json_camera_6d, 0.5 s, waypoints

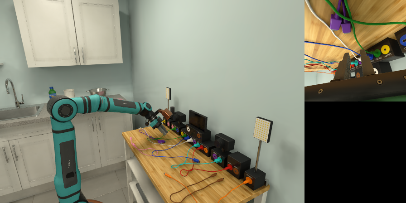R 94 224 1208, 66 75 -6, 37 -26 89, 23. Camera 1482, -3 -96 -27
{"arm": {"position": [0.094, 0.224, 1.208], "rotation": [-0.654, 0.608, 0.451, 0.371, -0.261, 0.891], "gripper": 0.023}}

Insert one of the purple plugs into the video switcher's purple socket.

{"arm": {"position": [0.063, 0.249, 1.225], "rotation": [-0.523, 0.647, 0.555, 0.553, -0.237, 0.798], "gripper": 0.023}}
